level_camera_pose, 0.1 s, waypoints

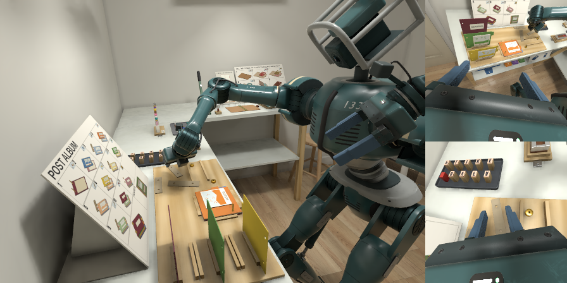R -166 422 885, -36 67 65, 87 0 49, 40. L 239 204 478, -72 66 23, 27 -4 96, 110. Base. Camera 1269, -2 36 93, 100 4 0
R458606471464567565587500549040 L560551369428566523527496596110 B500500500

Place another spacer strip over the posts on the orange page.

R458611471464567565587500549039 L560551370
